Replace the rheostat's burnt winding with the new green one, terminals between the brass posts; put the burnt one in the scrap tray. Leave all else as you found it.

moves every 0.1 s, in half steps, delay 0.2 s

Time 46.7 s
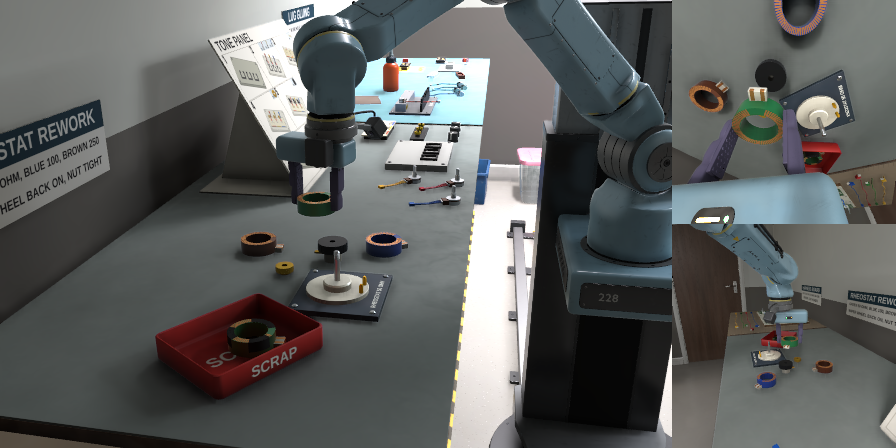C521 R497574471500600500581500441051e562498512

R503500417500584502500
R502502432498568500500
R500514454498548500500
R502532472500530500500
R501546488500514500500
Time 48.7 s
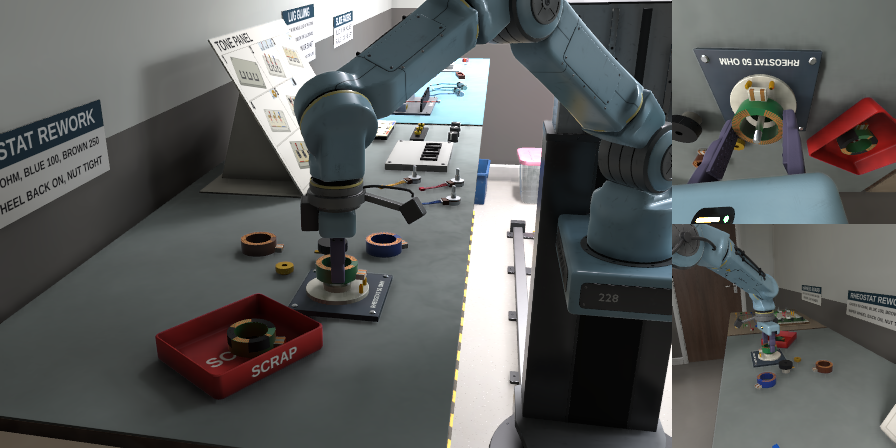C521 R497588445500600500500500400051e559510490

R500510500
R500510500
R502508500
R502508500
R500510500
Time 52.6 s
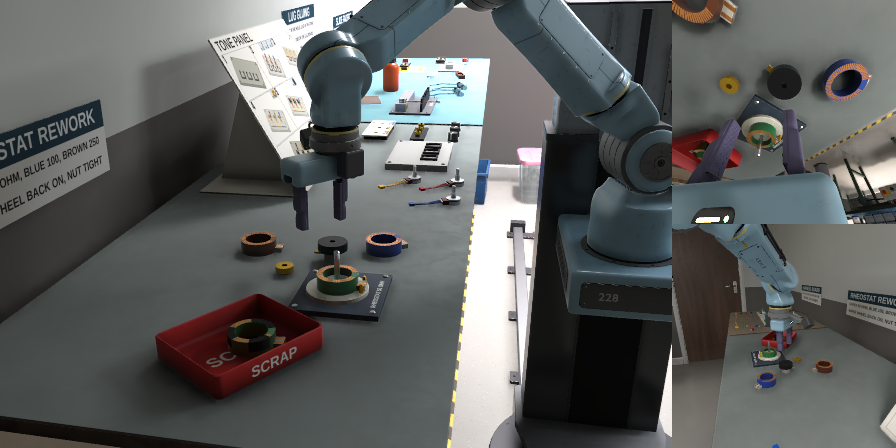C521 R498579477500600500575500566052e558499524

R500512522500454500500
R501518514500470500500
R501520510502484500500
R500514504500492500500
R500506500500498500500
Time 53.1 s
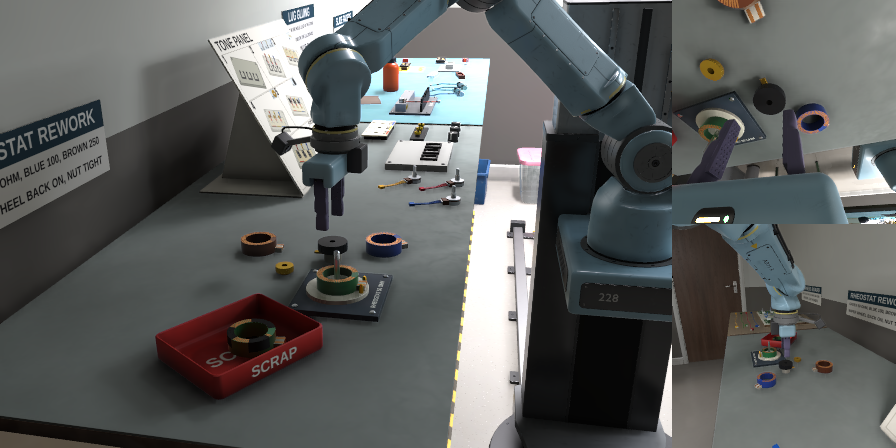C521 R498582485500600500533500595052e557500532

hold
hold
R500510500
R500520500
R500526500
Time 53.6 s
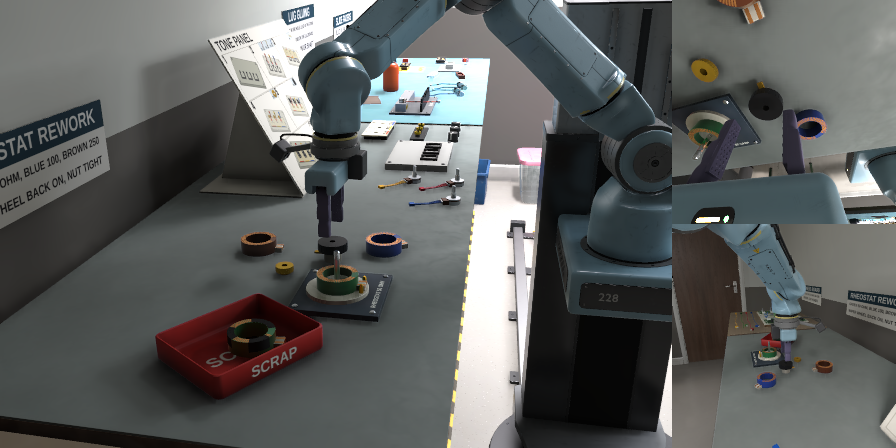C521 R498584486500600500529500596052e556501532

R500524500
R500522500
R500520498500500500496
R500514498
R500510498500500500484
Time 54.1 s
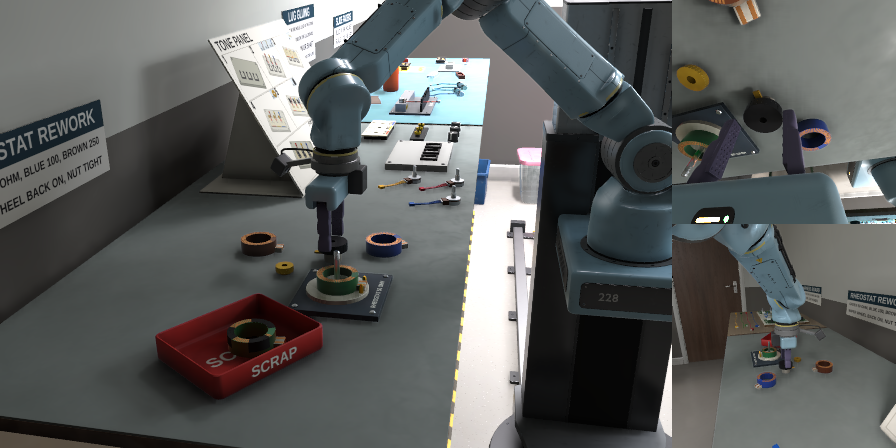C521 R498589486500600500529500596052e555503532

R500504498
hold
R500502498
hold
R500502498500500500490
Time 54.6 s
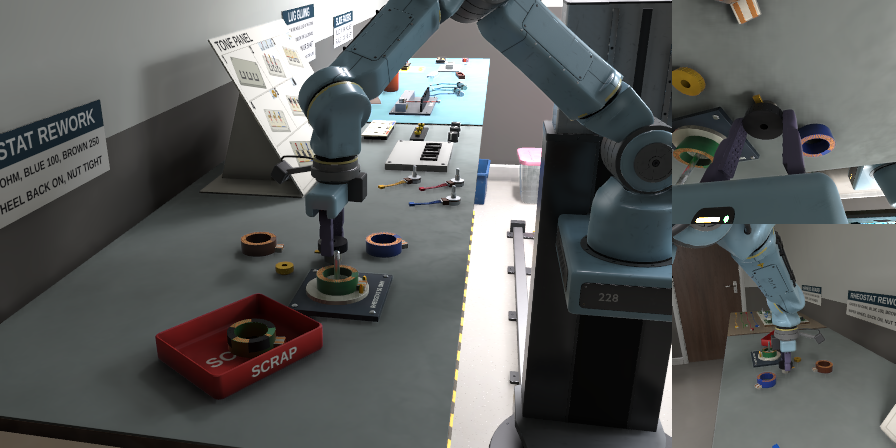C521 R498592485500600500530500596041e554504532

hold
R500498498
R500488496
R499472492
R502448474
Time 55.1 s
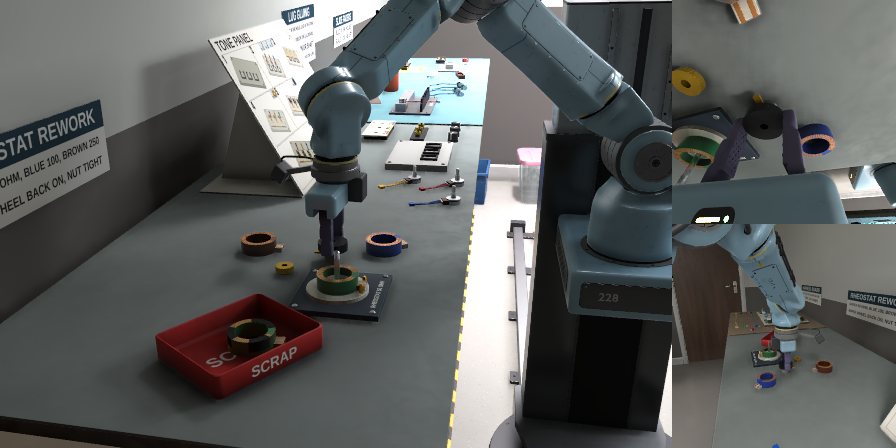C521 R498591485500600500530500596041e554504531

R502432450
R504434425
R503448411
R505472411
R504488419e486524449
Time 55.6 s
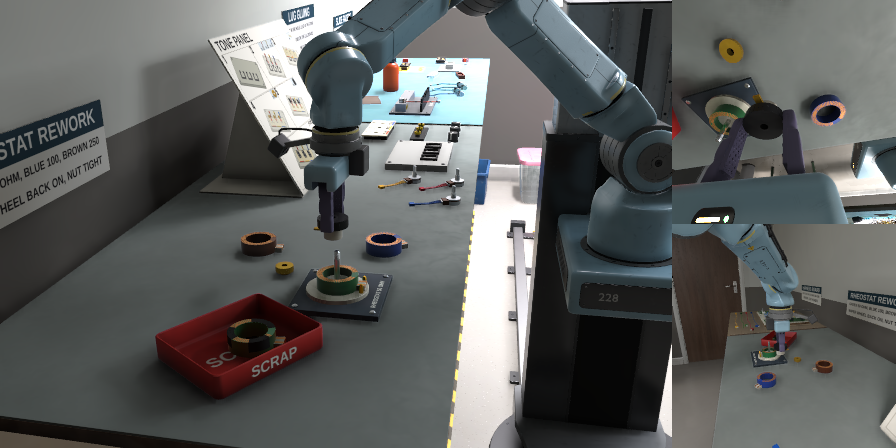C521 R498577472500600500529500596041e556502522

R503498442
R501500464
R501500486
R500500496
hold
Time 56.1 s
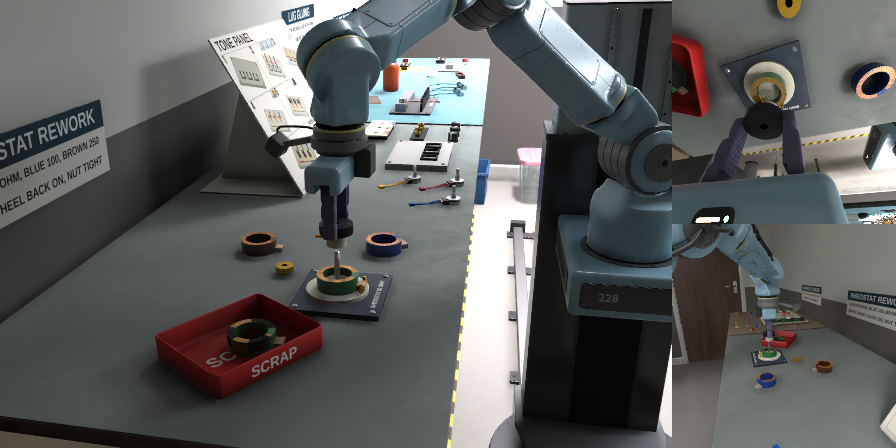C521 R499574456500600500529500596041e554506513

hold
R500502500
R500506500
R500510500
R500510500
R500510500
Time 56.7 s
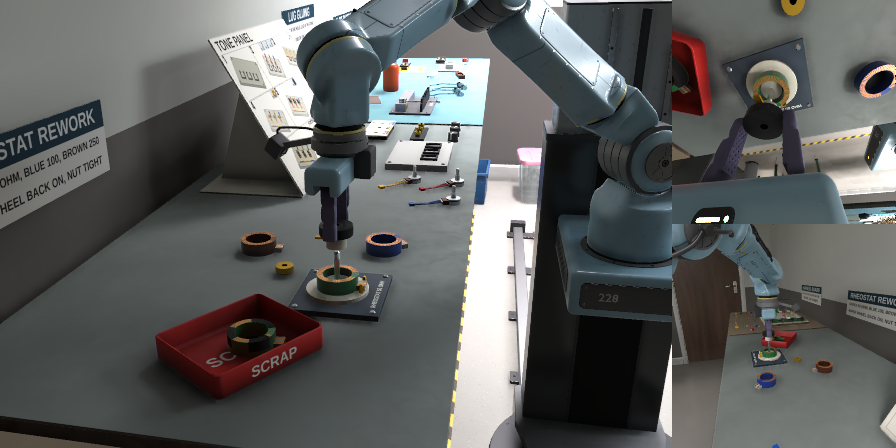C521 R499574456500600500529500596041e554506513

R500510500
R498512500
R500510500
R500510500
R500510500
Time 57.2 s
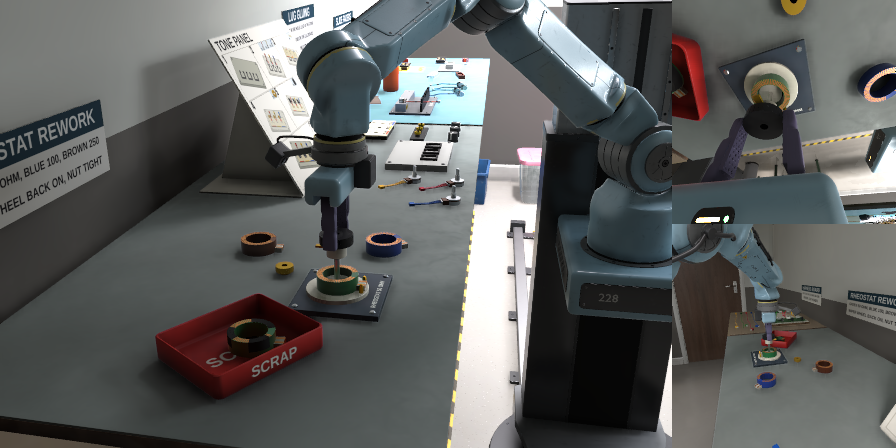C521 R499578456500600500530500596041e553507513

R500512500
R500516500
R500500500
hold
hold
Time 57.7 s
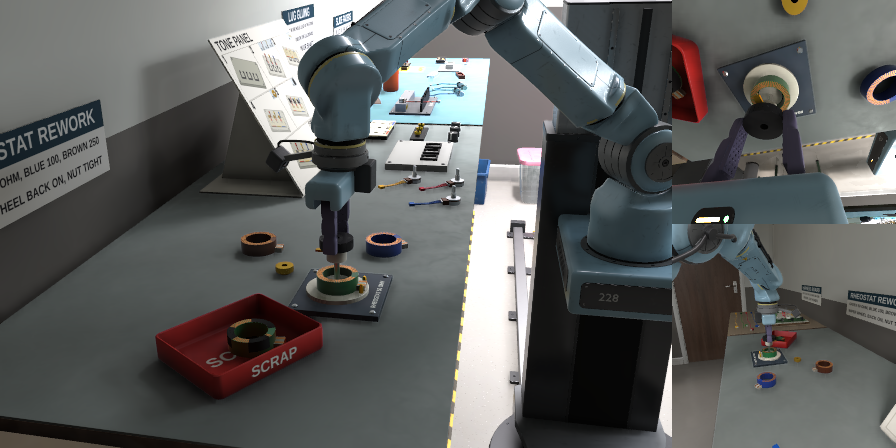C521 R499579456499600499529501596041e553507513

hold
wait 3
R500500502
R500500504
R498500502
R498500500
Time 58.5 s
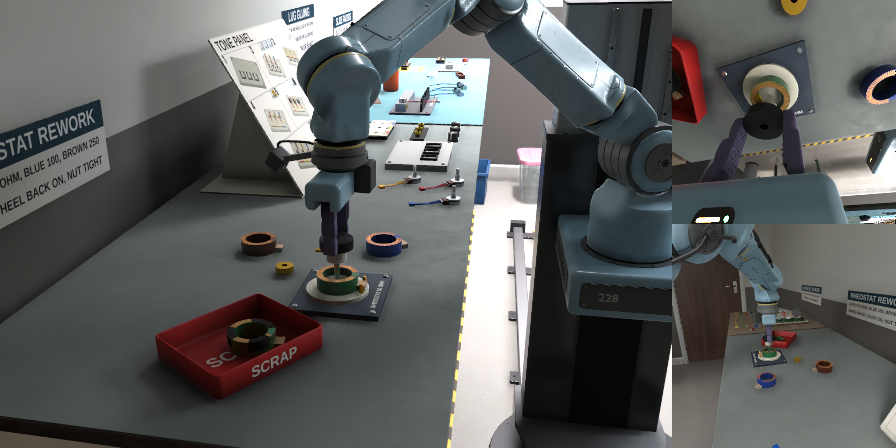C521 R499579456500600500529500596041e553507513

R500502498
hold
hold
R502500500
R502502500
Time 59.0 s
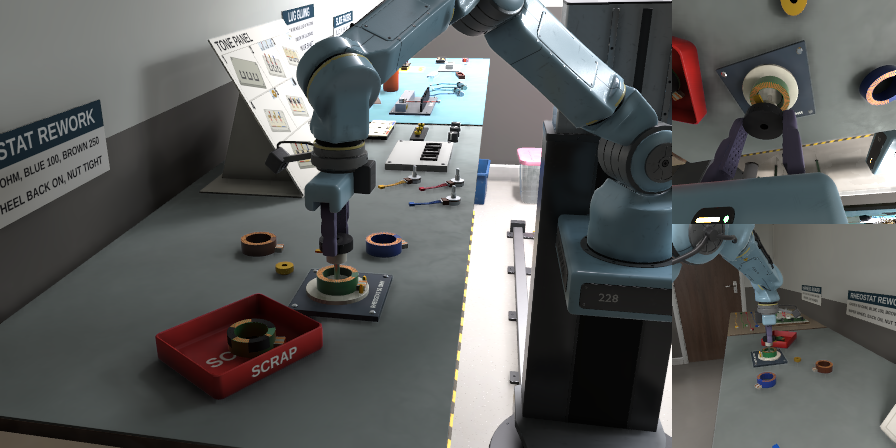C521 R499579456500600500529500596041e553507513

R500504502
R498508500
R498510500
R500510500
R502510500
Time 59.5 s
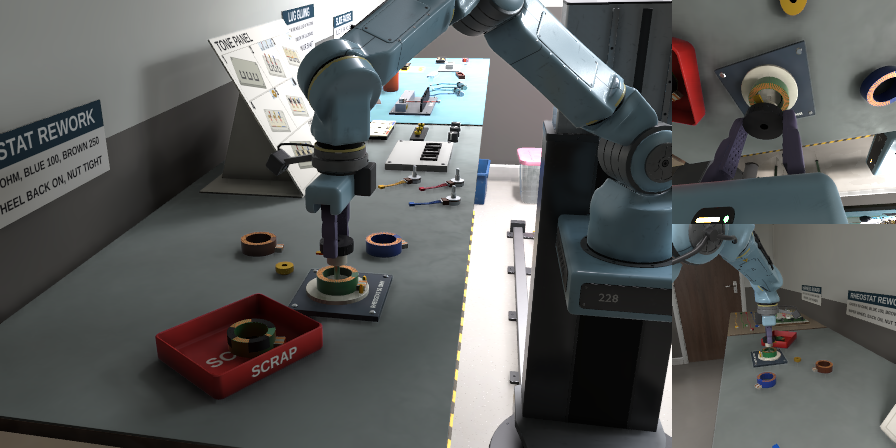C521 R499580456500600500529500596041e553508513

R500510500
R500510500
R500510500
R500510500
R500510500
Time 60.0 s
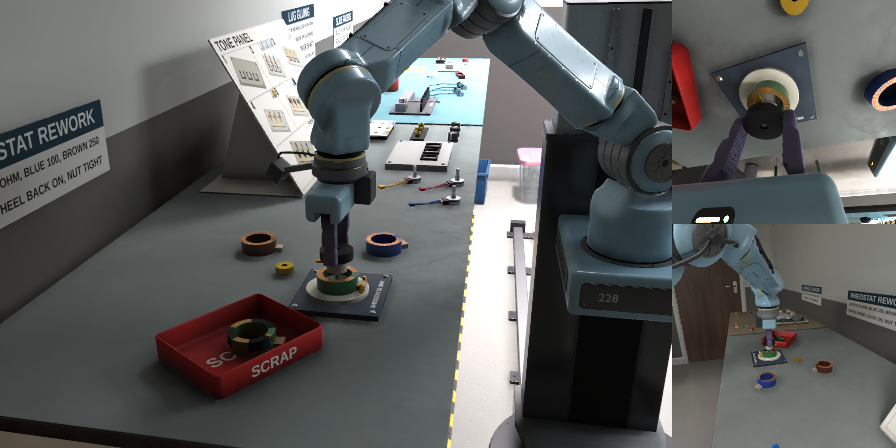C521 R499583456500600500529500596041e552508513

R500510500
R500510500
R500510500
R500508500
R500508500
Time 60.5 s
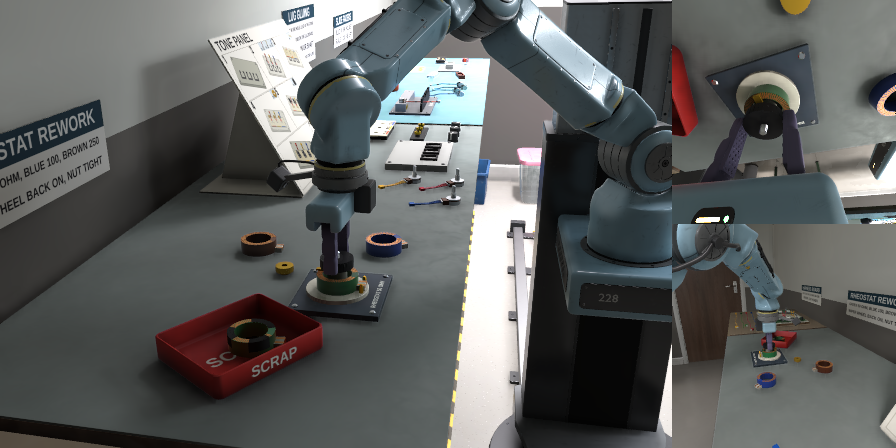C521 R499586456500600500530500596041e551509513

hold
R500500500
hold
hold
hold
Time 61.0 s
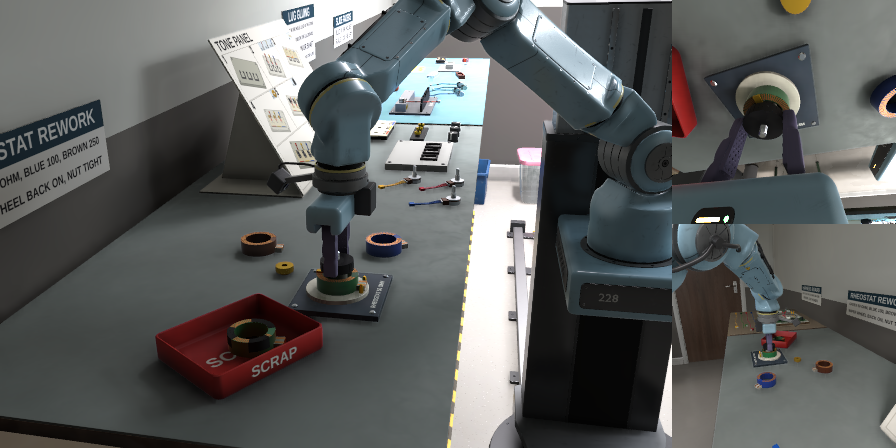C521 R499586456500600500530500596041e551509513

hold
hold
R500500500500500500510
R500500500500500500508
hold
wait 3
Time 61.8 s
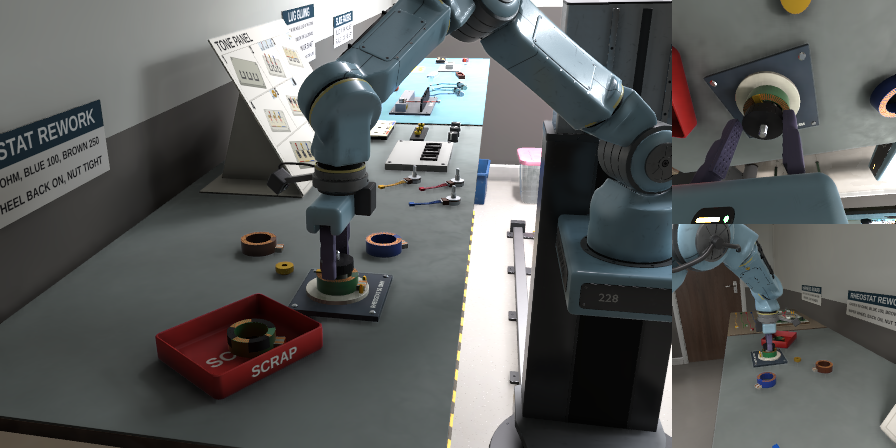C521 R499586456500600500529500596049e551509513

R500490504
R500480506
R498472506
R494474504500500500486
R481484516
R466496529
R450504546
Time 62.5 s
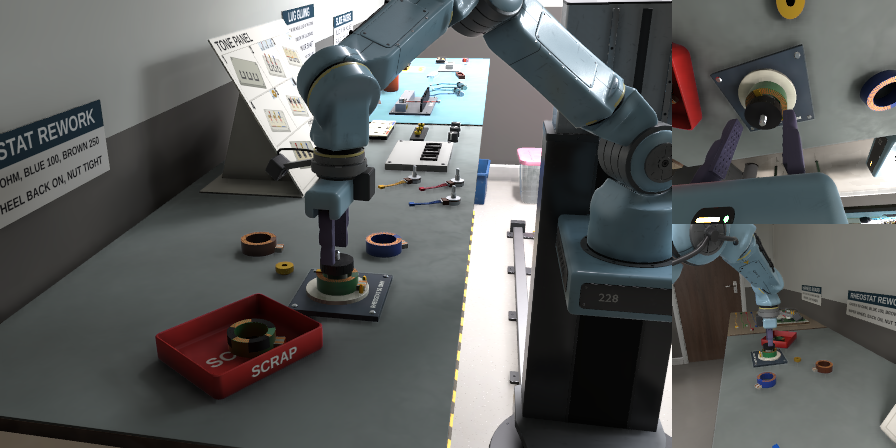C521 R498580457500600500529500596046e552507514

R438510553
R440522551
R449536542
R466534531
R481524518
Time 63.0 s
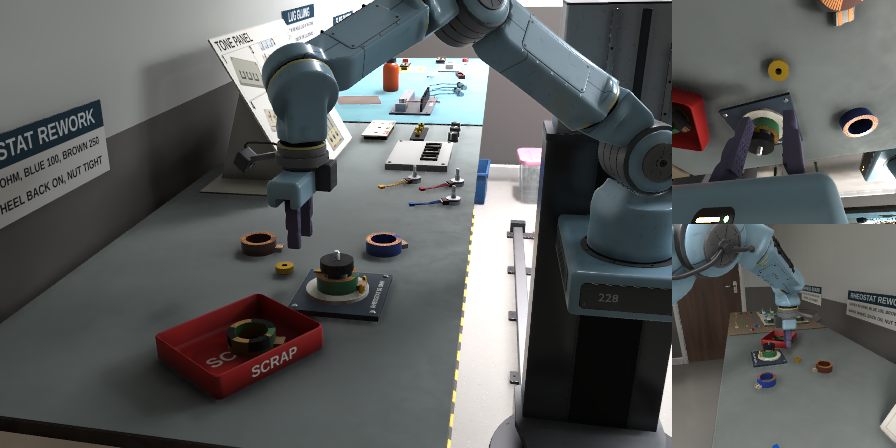C521 R486583468500600500529500596035e548513517

R493508507500500500500
hold
hold
hold
R500510500
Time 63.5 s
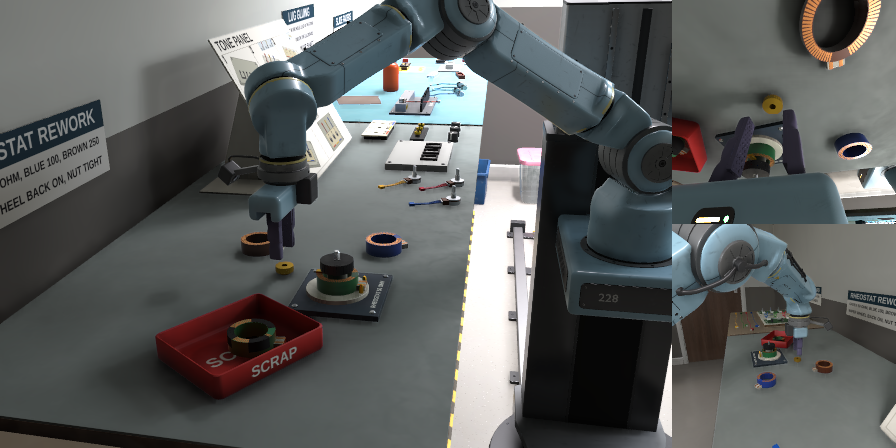C521 R480588473500600500529500596035e545517519

R500520500
R500524500
R500524500
R500522500
R500518498500500500495
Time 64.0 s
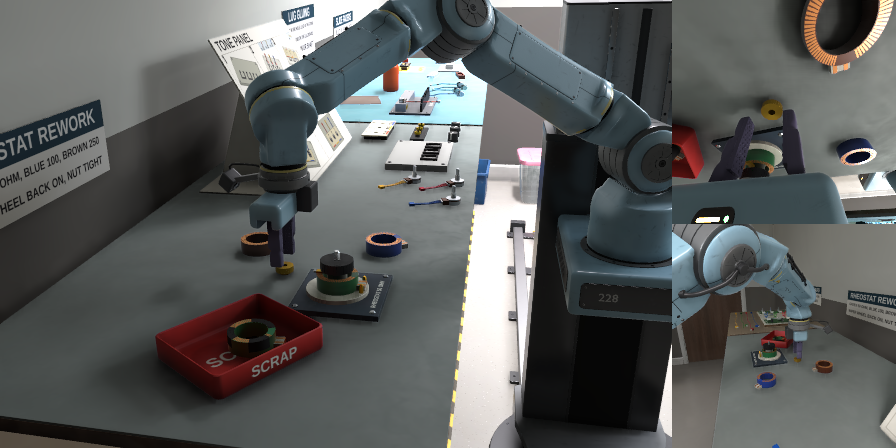C521 R480591473500600500529500596035e544518519

R500512498
R500508498500500500486
R500504498
R500500496
hold
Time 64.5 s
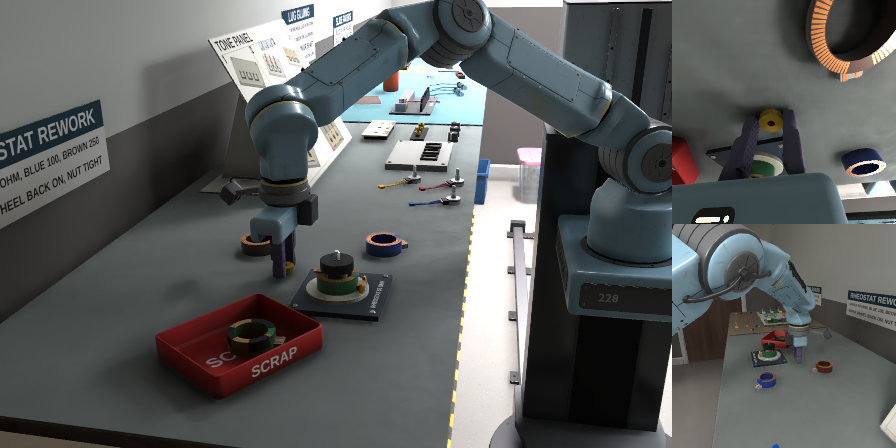C521 R480595473500600500530500596024e543520519

hold
R500500500500500500494
hold
hold
R502490498
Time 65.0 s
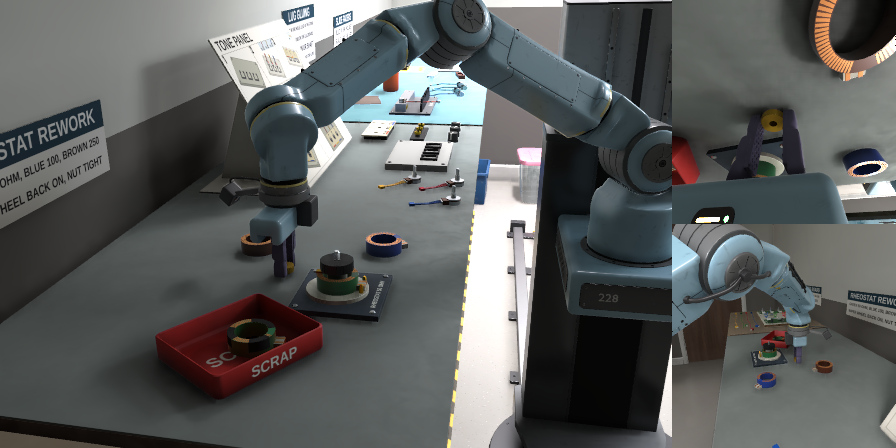C521 R480595472500600500530500596022e543520518

R507476491
R520456478e516478497
R535442465
R548438452
R556446443
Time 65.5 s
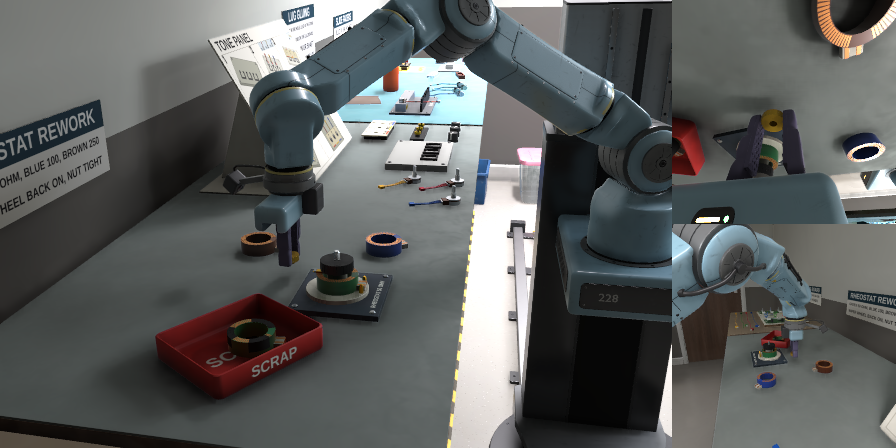C521 R483589469500600500530500596022e544517518

R554464445
R546478452
R533490465
R520498478
hold
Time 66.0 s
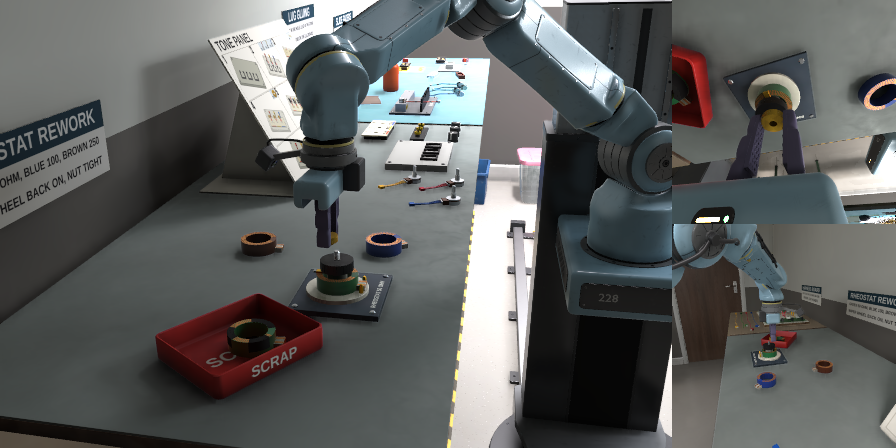C521 R497578455500600500530500596022e553508511

R502500496
R500500500
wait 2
R500502500
R500506500
R500510500
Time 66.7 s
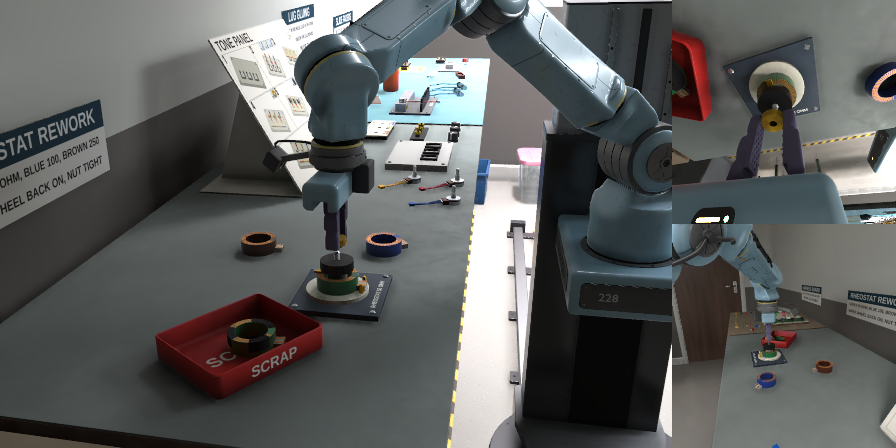C521 R498578454500600500530500596022e553508510

R500510502
R500510502
R500508500
R500508498
R500508500
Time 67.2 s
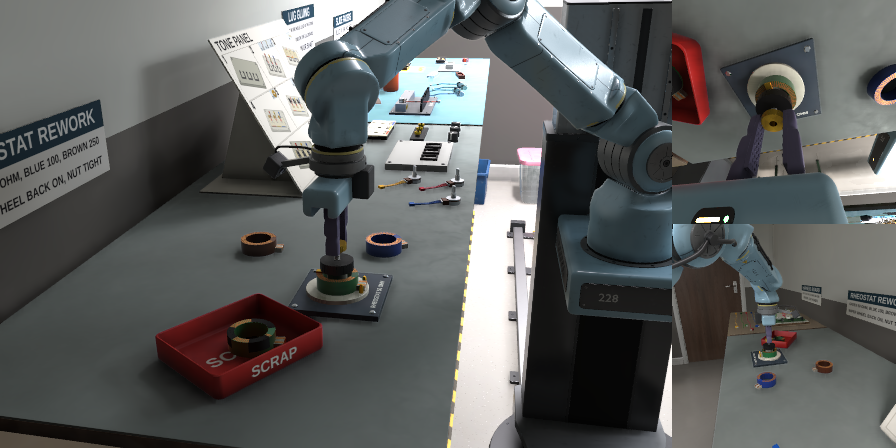C521 R498580454500600500530500596022e552509510

R500510500
R500510500
R500500500
hold
hold
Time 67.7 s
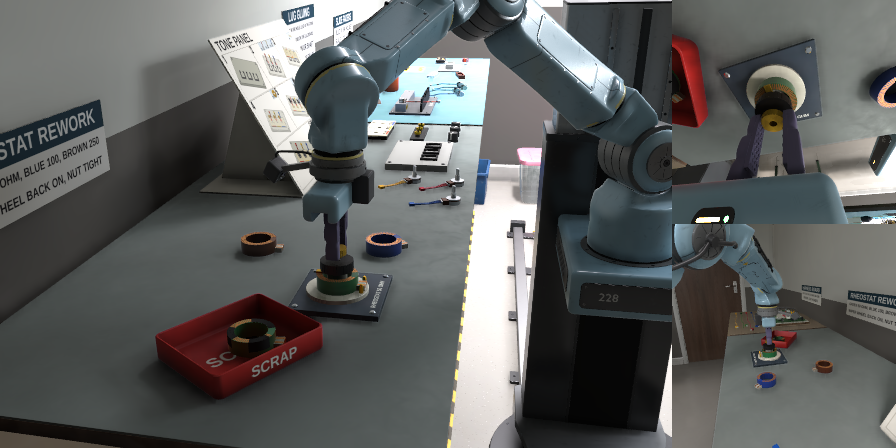C521 R498581454500600500530500596022e552509510

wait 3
R504502498500542500500
R508502495500586500500
R509502493500604500500
R507502491498602500500
R505502492500606500500
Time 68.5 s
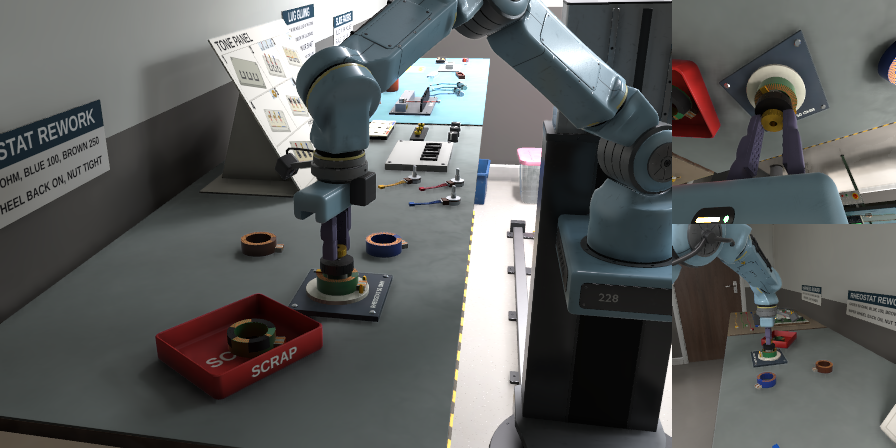C521 R499581453500600500565500576022e555507507

R503502490500606500500
R503502488500608500500e510496479
R499502488500610500500e510500477
R497502488500610500500e512500475
R495502490500610500500e512502473
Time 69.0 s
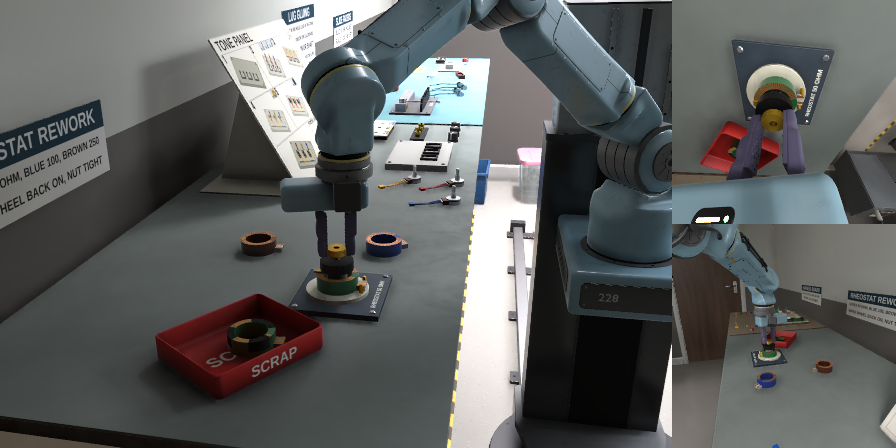C521 R500581451500600500599500487022e558505501

R493502491500610502500e512502471
R491502493500614502500
R490502495500614500500
R488502497500614500500
R488502499500614502500
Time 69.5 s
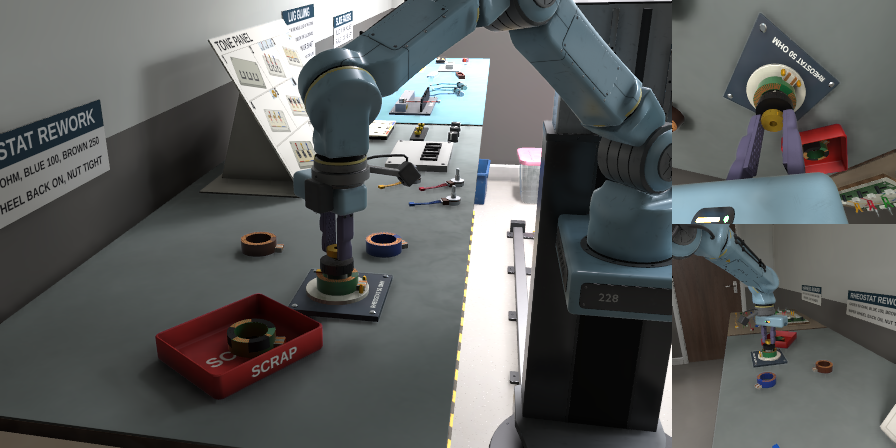C521 R498581448500600500538500408022e561506493

R488502501500614502500
R488502505500614500500
R489502507500614500500
R491502509500614502500e507504483
R493502511500614502500
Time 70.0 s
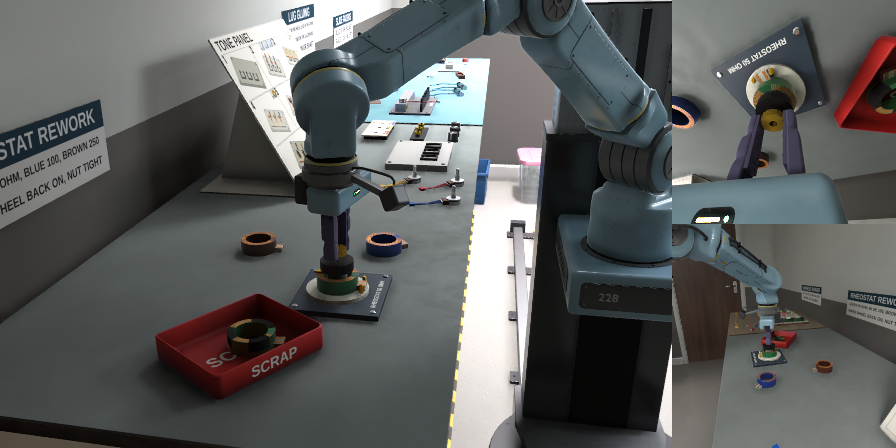C521 R496582449500600500446500416022e563508487

R495502510500614502500
R497502510500612502500
R501502512500612502500
R503502512500614502500
R505502510500614502500
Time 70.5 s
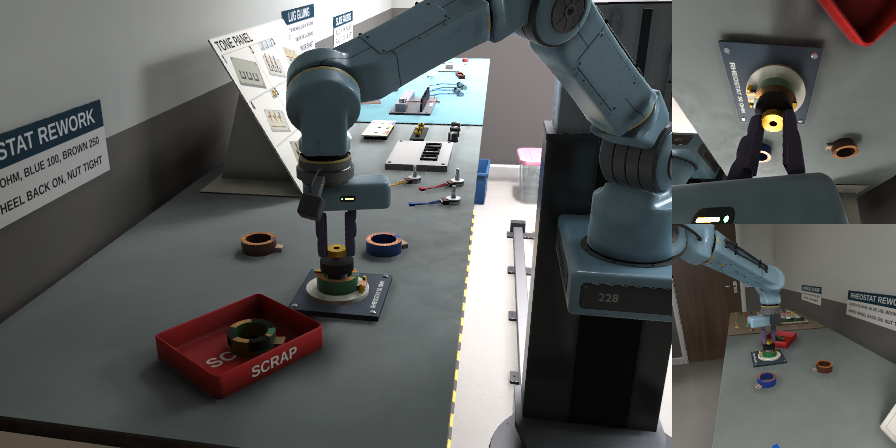C521 R494582451501600500400501506022e566509482

R507502507500598502500
R504502504500556502500
hold
hold
R494500498502452500510
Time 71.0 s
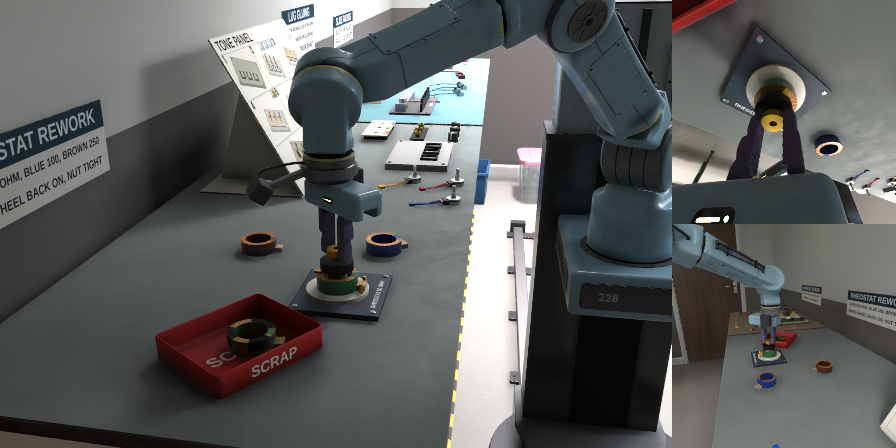C521 R496582453500600499442501582022e571509476

R488500495502406500500
R487500491500386500500e475498532
R493500489500386500500
R497498486500386500500
R501500486500386500500
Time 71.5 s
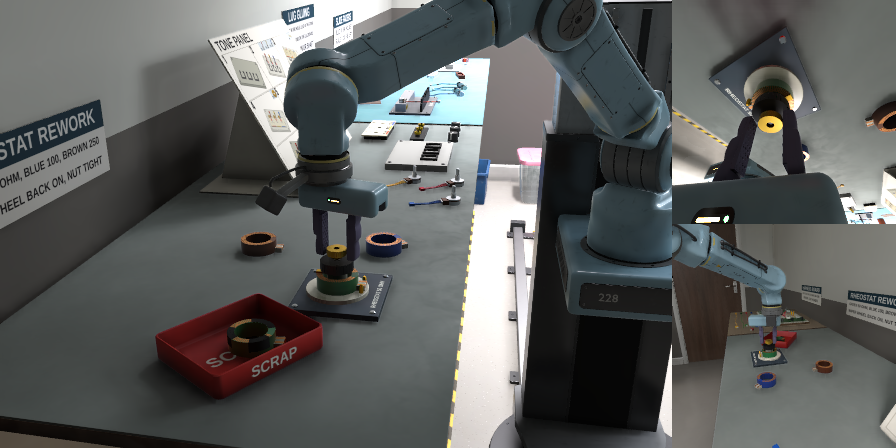C521 R494582452500600500404500529032e566509481

R505500488500386500500
R507500487500384500500
R509500489500386500500
R511500491500388500500
R514500495500388500500
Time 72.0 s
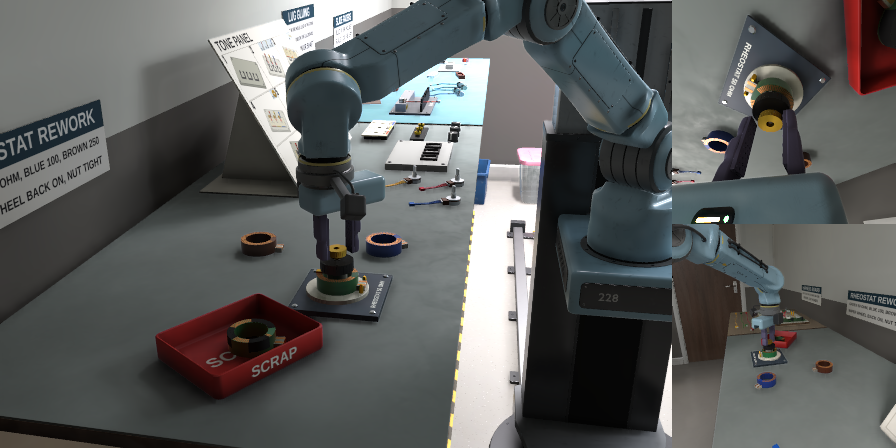C521 R494582449500600500422500438032e564508485

R514500497502388500500e490494529
R514500501502386500500
R514500503500386500500
R514500505500386500500
R511500509500386500500
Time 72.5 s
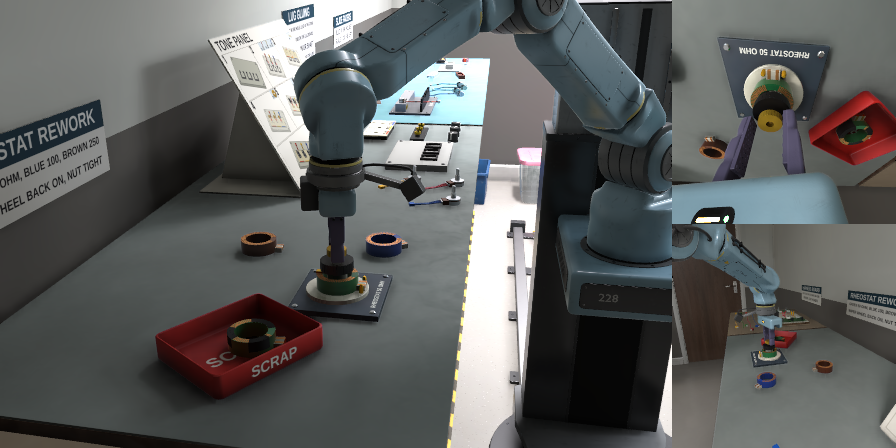C521 R498582447500600500516500401032e561507492

R509500511500386500500
R507500511500388500500
R505500512502392500500
R501500514500392500500e485502533
R499500514500392500500e481504536
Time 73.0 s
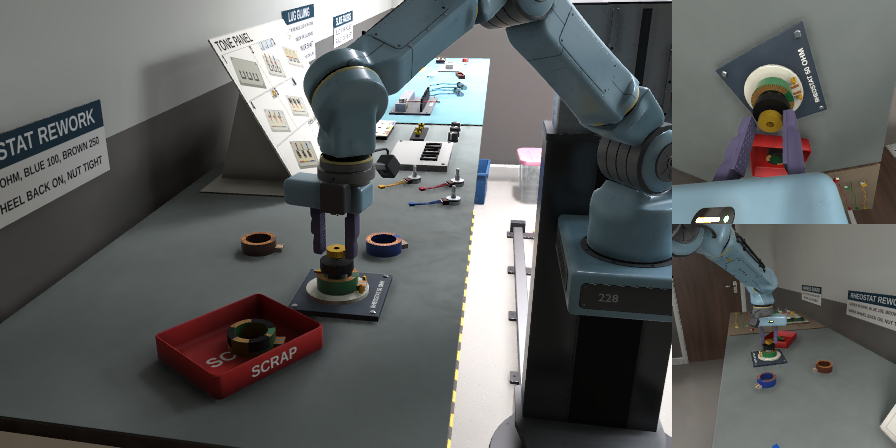C521 R501582450500600500594500465032e559505500

R495500514500394500500
R493500511500394500500
R491500511500396500500
R489500509500398500500
R488500505500410500496
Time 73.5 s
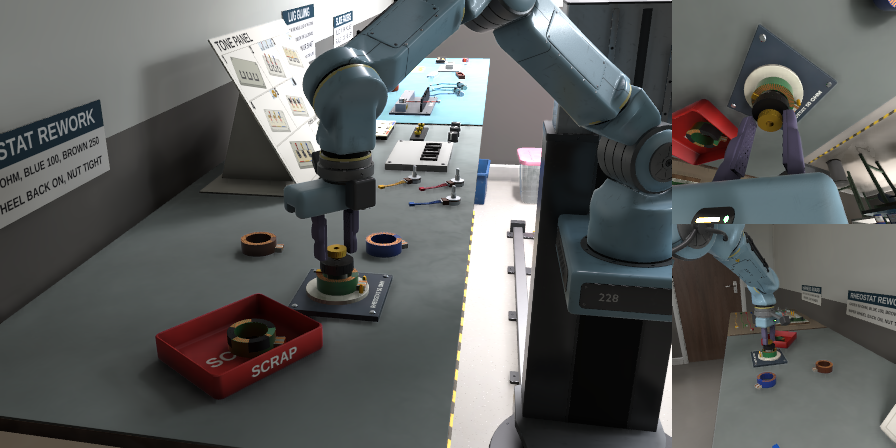C521 R500582453500600500580500560032e555506508

R492500501500446500500
R498500498500492500486
R504502494500546500500
R507502493500586500500
R509502491500602500500e513492483
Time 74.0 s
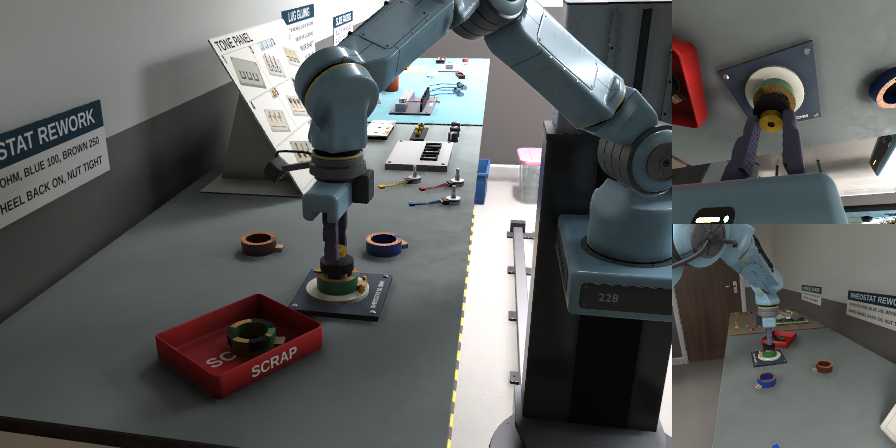C521 R498582454500600500532500595025e553508510

R507502491500604500492
R505502490500606500500
R503502488500608500500
R501502488500610500500
R499502488500608500500
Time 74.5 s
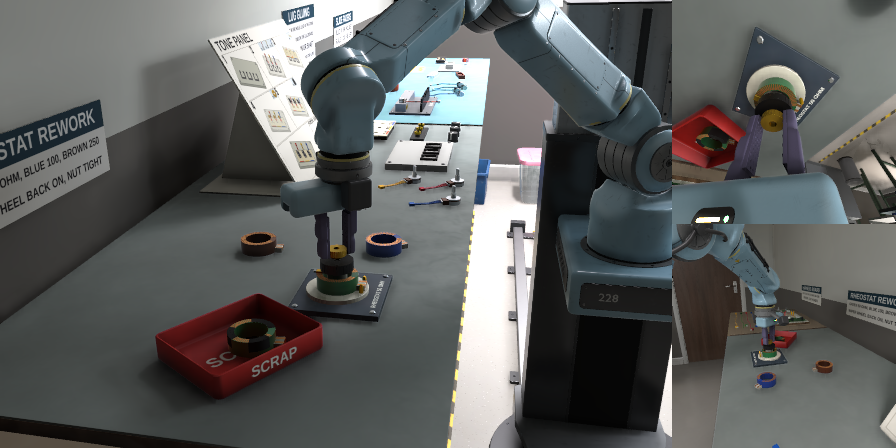C521 R500582452500600500597500525023e557506504

R497502488498608500500
R493502489498608500500
R491502491500608500500e506506475
R489502493500610500500e504506478
R488502495500612500500e506506475
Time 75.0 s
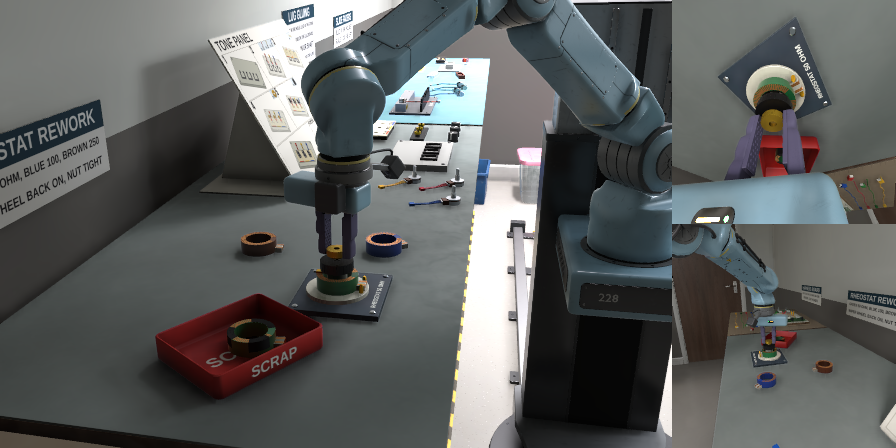C521 R500582449500600500579500438023e560505497

R488502497500614500500e508508473
R486502499500614502500e508508475
R486502503500614502500
R486502505498614500500
R489502507500612500500
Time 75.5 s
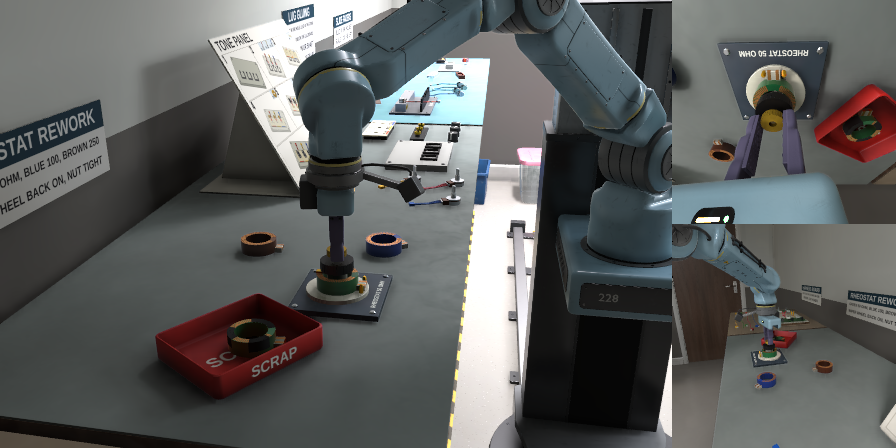C521 R497582448500600500475500403024e562507489

R491502509500614502500
R493502511500616502500
R495502512500614502500
R497502512500612502500
R501502512500612502500
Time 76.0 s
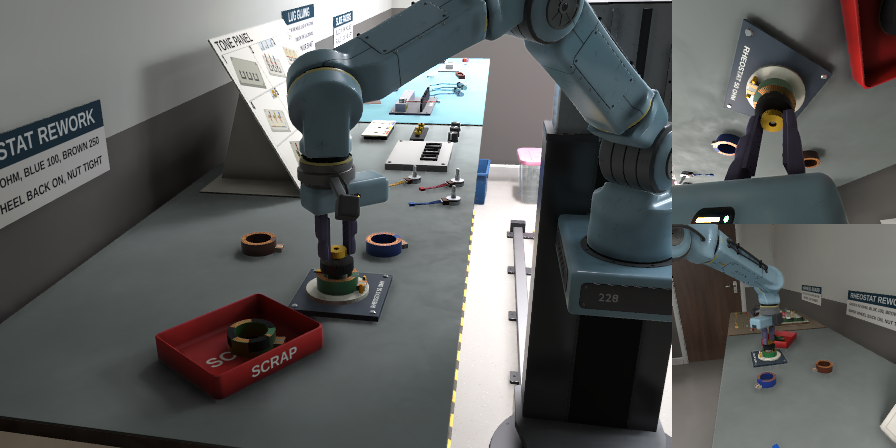C521 R494582450501600500403501475023e565509483

R503502512500614502500e518498480
R507500511500616502500e520498480
R507500509500602502500
R504500504502558502500
R502500502502518502500
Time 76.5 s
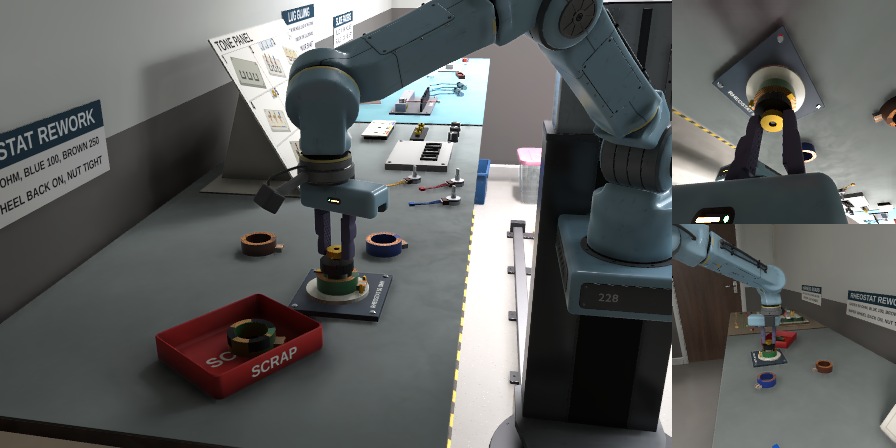C521 R495582453501600499430501572023e570509477

hold
hold
R494500498502452500510
R490500495502404500508
R489500493500388502500
